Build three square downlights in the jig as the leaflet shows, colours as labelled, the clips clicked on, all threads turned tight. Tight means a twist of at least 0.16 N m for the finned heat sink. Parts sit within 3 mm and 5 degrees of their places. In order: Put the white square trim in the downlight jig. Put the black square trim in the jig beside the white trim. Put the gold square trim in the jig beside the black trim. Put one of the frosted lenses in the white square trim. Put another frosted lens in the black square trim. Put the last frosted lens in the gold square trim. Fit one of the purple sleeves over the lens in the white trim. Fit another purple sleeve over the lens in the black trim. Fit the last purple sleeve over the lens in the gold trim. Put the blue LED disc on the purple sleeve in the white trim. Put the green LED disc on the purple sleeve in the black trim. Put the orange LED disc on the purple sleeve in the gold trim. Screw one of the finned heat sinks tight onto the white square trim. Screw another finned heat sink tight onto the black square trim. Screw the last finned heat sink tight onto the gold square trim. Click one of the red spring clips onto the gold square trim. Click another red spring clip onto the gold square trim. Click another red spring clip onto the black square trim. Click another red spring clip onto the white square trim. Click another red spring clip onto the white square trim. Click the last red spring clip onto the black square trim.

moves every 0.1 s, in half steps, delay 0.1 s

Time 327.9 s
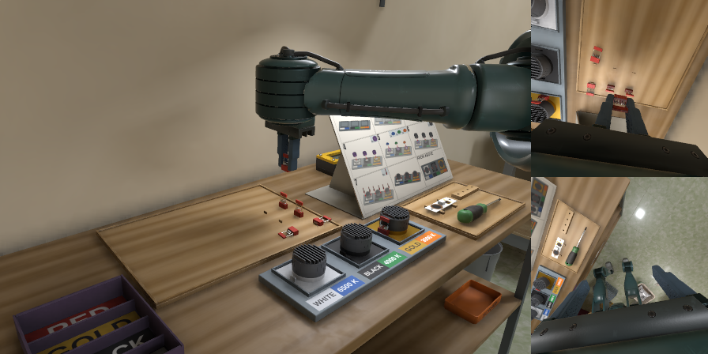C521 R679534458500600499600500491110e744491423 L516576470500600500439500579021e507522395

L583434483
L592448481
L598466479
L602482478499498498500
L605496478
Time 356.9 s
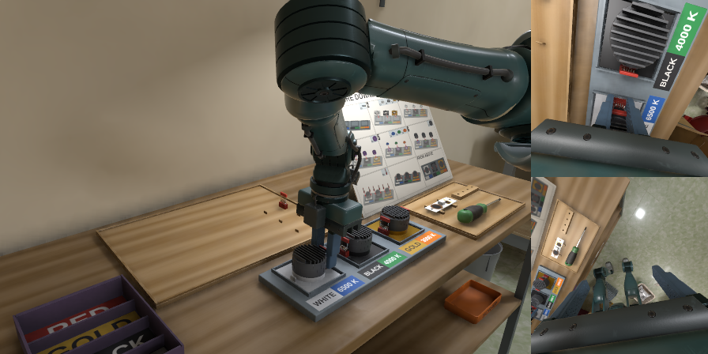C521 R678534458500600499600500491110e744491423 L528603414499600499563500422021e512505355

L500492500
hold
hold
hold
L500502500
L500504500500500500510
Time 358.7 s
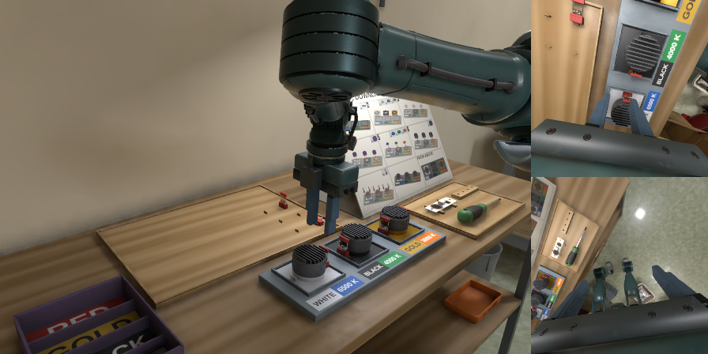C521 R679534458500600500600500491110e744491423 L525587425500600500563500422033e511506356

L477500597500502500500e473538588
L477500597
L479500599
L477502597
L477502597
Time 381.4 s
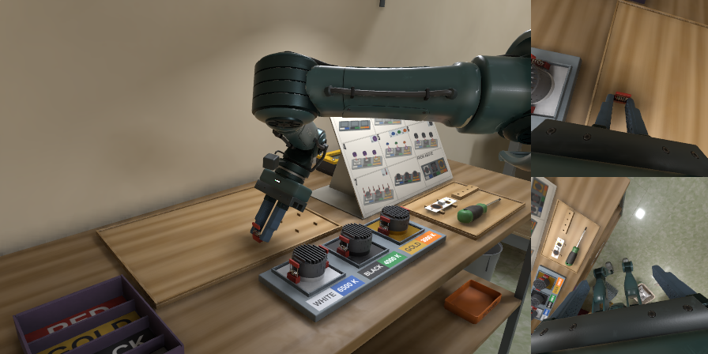C521 R678534458500600500600500491110e744491423 L498602436452579462439500579021e507524393

L498510497492500512500
L499516498
L500514500
L500510500500500500512
L500506500
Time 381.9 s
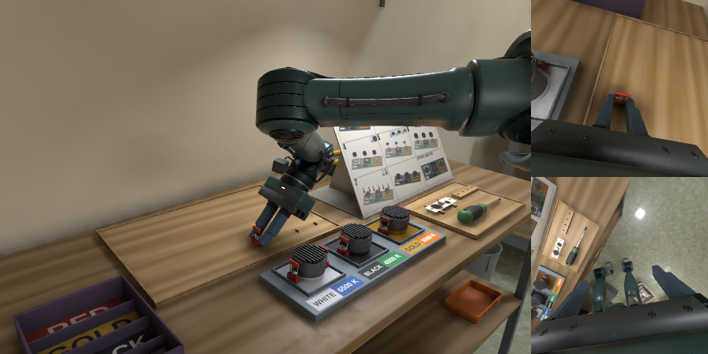C521 R678534458500600500600500491110e744491423 L497605435446573458439500579021e508527396

hold
L502504499500500497500
hold
hold
L499500498
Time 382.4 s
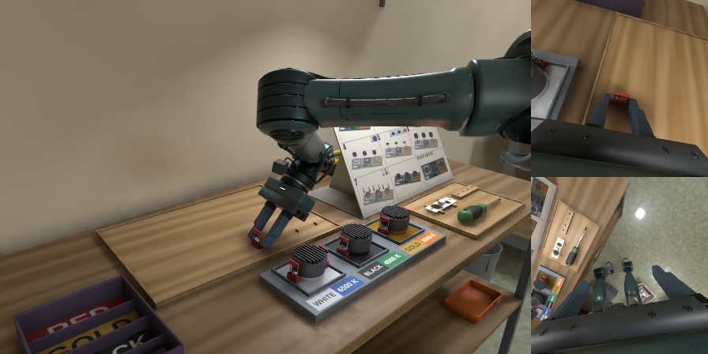C521 R679534458500600500600500491110e744491423 L497605435446573458439500579033e508527396

L498496497500500497500
L496490498508500488500
L499486498518500478500
L499484498522500473500
L500482500523500471500
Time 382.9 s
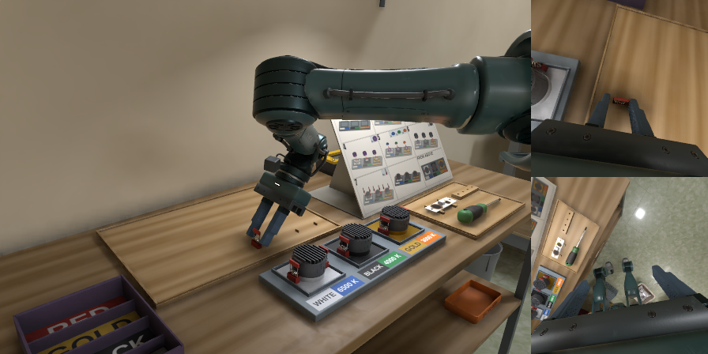C521 R679534458500600499600500491110e744491423 L497602435457584467439500579033e506520389

L500482500520500471500e497464448
L500482500520500471500
L500484500522500473500
L500482500522500473500
L501482502522500473500
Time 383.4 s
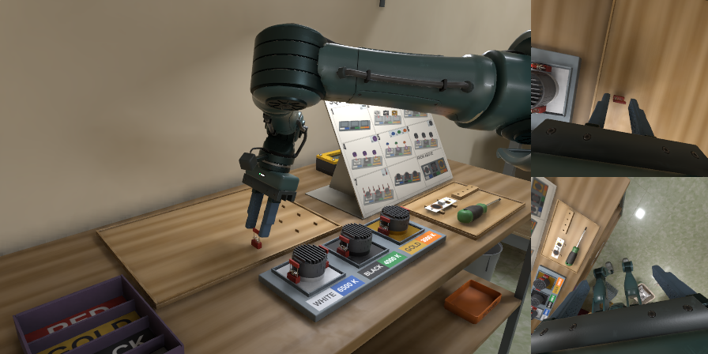C521 R678534458500600499600500491110e744491423 L497598435481597485439500579033e507511376

L498484501522500473500
L498488501517500476500
L500490503514500482500
L501496502508500491500
hold
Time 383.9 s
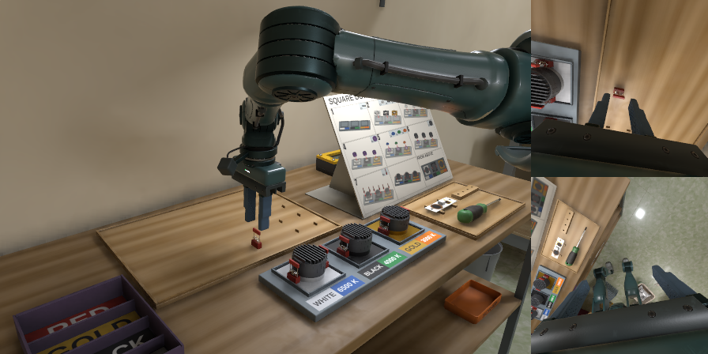C521 R678534458500600499600500491110e744491423 L497595435500600500439500579033e508508369

hold
hold
L503510500
L506520501499500498500
L506532501
L502540499500500500495
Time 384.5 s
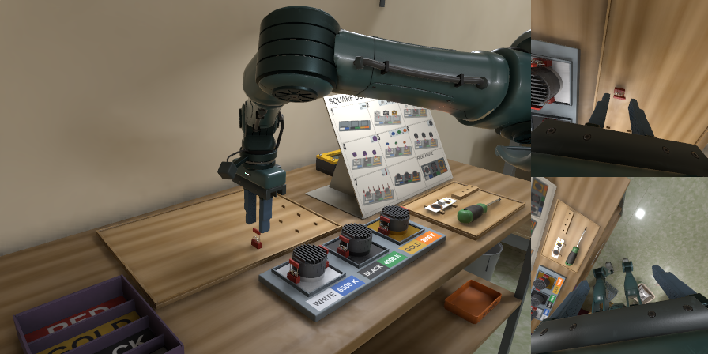C521 R679534458500600500600500491110e744491423 L498597435500600500439500579033e508509370

L500540500
L500534500
L500518500
hold
L500500500
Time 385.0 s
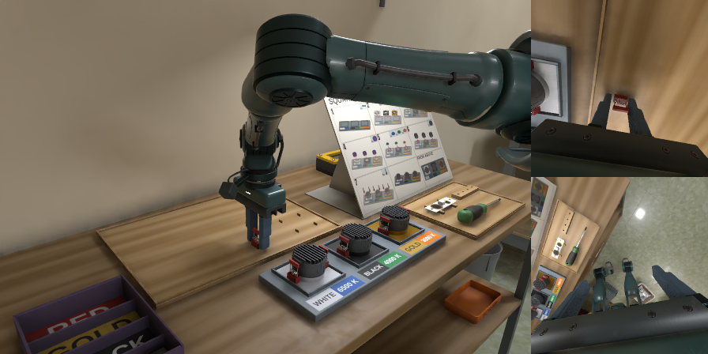C521 R678534458500600499600500491110e744491423 L498605435500600500439500579028e507510373

L500500500500500500471
hold
hold
hold
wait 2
L500480500
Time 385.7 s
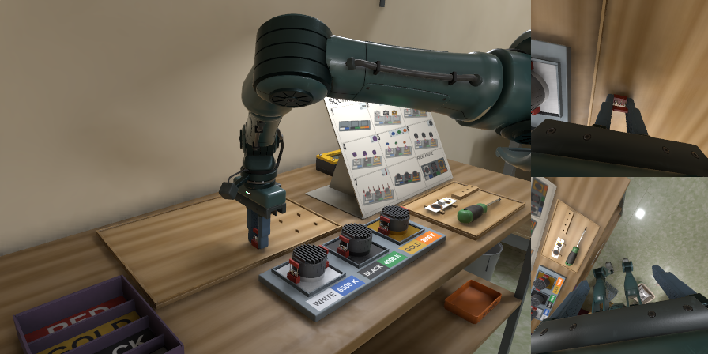C521 R678534458500600499600500491110e744491423 L498605435500600500439500579021e507510373

L503456500
L516434500500498500500e506488469
L534422501
L561434500
L587458500499498498500
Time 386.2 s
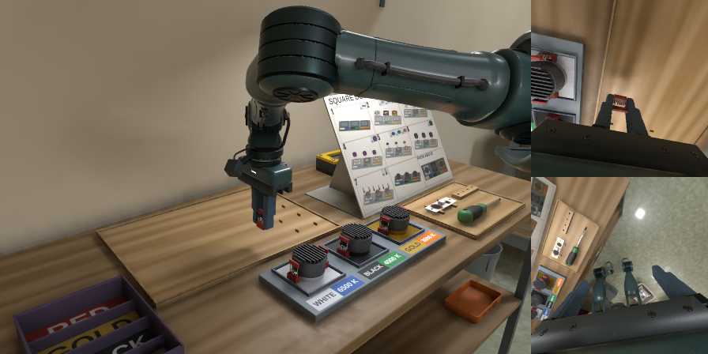C521 R678534458500600499600500491110e744491423 L503590436500600500438499579021e509506366

L601482499
L604496499
L608500501e492514516
L608500501500498500500
L605502501
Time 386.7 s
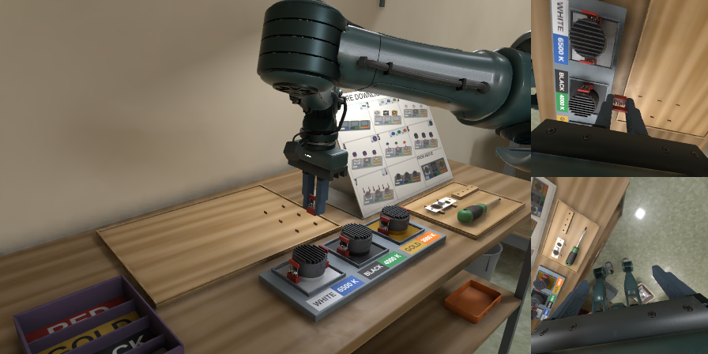C521 R678534458500600500600500491110e744491423 L531587436500600500438500578021e508508369

L601510499500498497500
L584528500
L561544500499498498500
L533548500
L510540500
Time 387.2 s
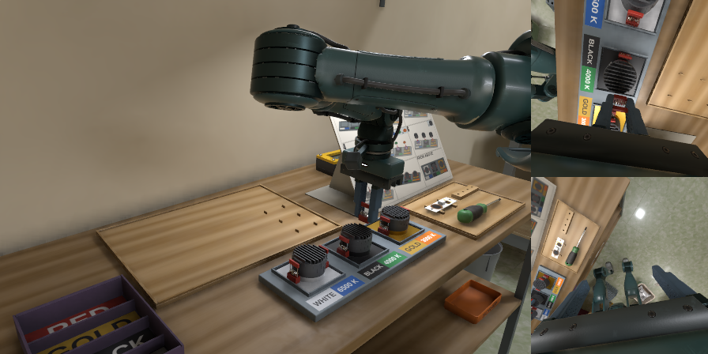C521 R678534458500600499600500491110e744491423 L553594436500600499436500577021e506515383

L500522500
hold
hold
hold
L499508498
L498518497500502500500
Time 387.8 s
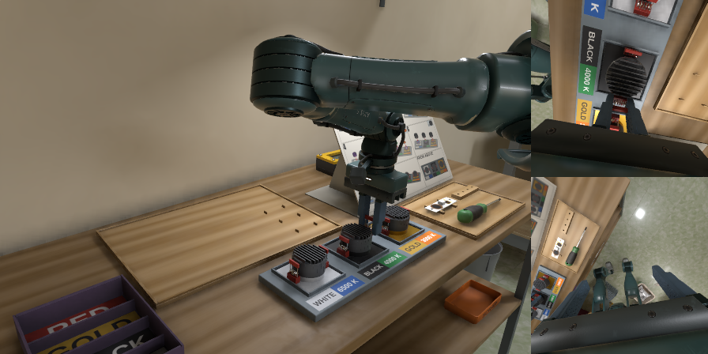C521 R679534458500600499600500491110e744491423 L553598436500600500436500577021e506516384

L499520496
L499516498
L500512500
L501508502
hold
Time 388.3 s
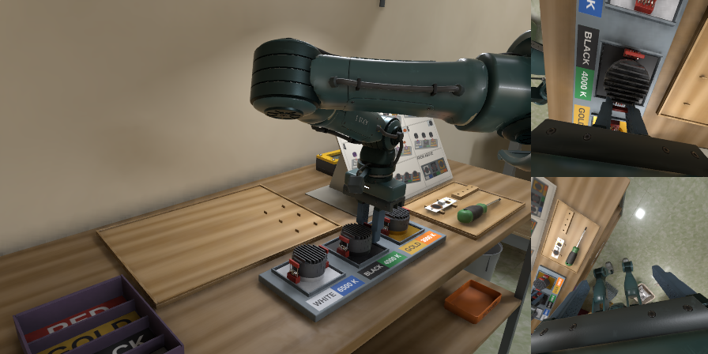C521 R679534458500600499600500491110e744491423 L553602435500600499437500577021e506517385

L500500500
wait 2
L500510500
L500520500
L500526500
L500530500
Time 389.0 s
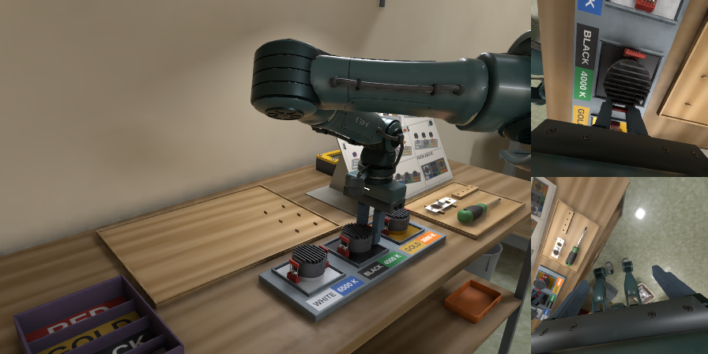C521 R679534458499600500600501491110e744490423 L553603435499600500437500577021e506517386

L500520500
L500510500
L500500500
L500494500
L500492500
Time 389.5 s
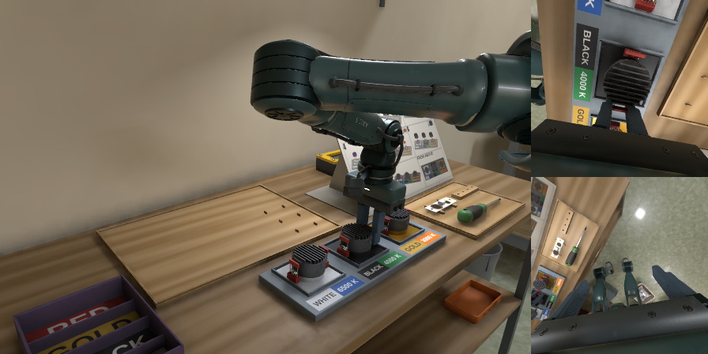C521 R678534458500600499600500491110e744491423 L553603435500600500437500577021e506517385

hold
hold
hold
L500502500
L500504500500500500510
L500504500500500500507
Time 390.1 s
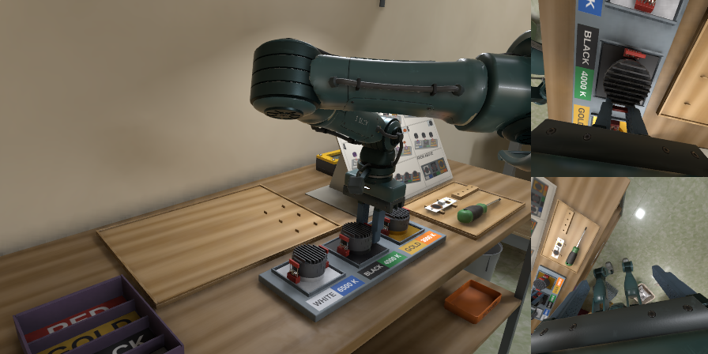C521 R678534458500600500600500491110e744491423 L553602435500600500437500577027e506517385

hold
hold
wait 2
L500484500
L500466500
L500446500
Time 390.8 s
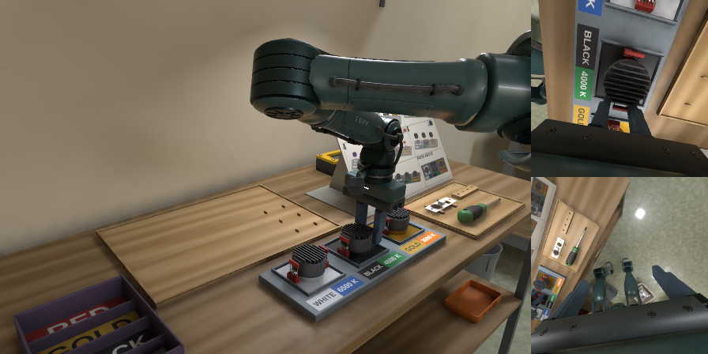C521 R678534458500600499600500491110e744491423 L553600435500600500437500577028e506516384

L500430500500500500531
L500422500e502492473
L500420500
L500424500
L500432500498500501500
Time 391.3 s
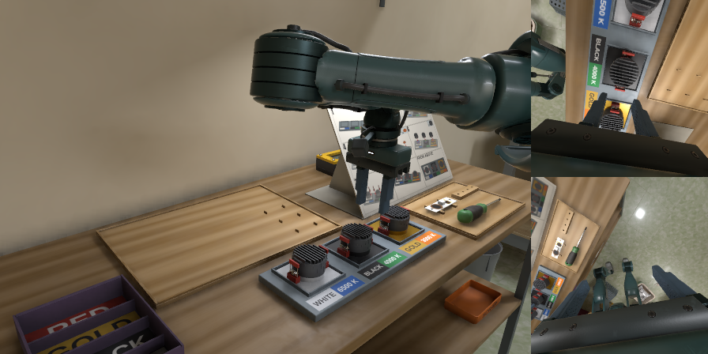C521 R679534458500600499600500491110e744491423 L553580435500600500437500577052e506513377

L500448500
L498466501
L498484501
L500494500
hold
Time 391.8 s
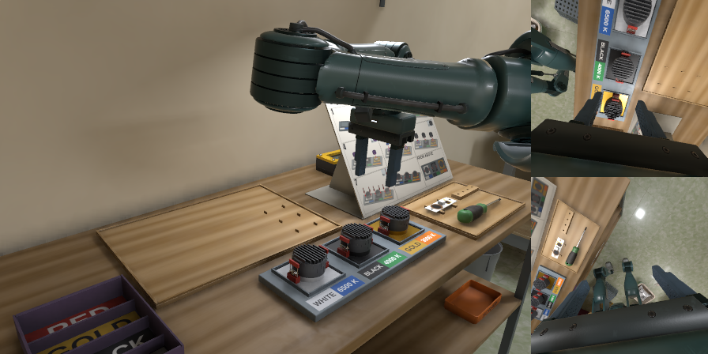C521 R678534458500600499600500491110e744491423 L553570435500600499437500577059e507513376

hold
hold
hold
hold
hold
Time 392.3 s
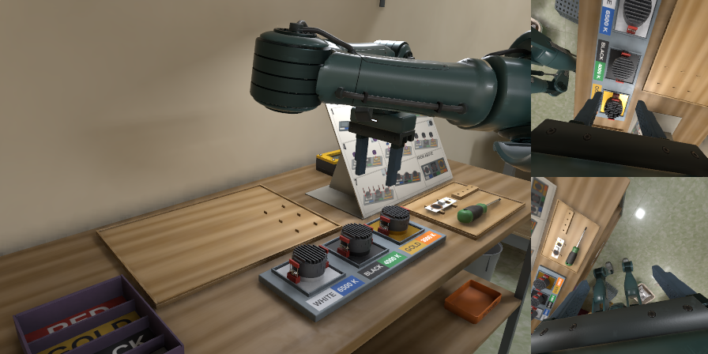C521 R678534458500600499600500491110e744491423 L553570435500600499437500577059e507513376

hold
hold
hold
hold
hold
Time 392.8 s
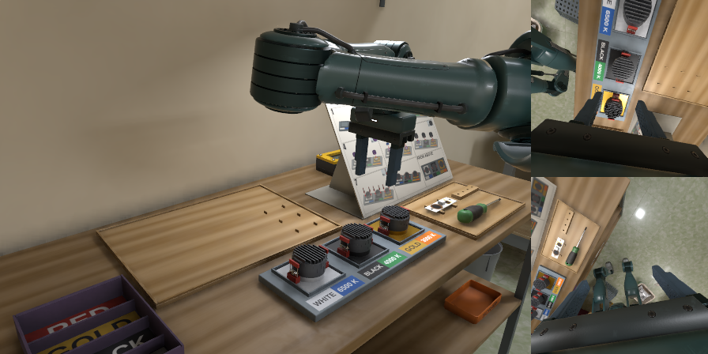C521 R678534458500600499600500491110e744491423 L553570435500600499437500577059e507513376

done
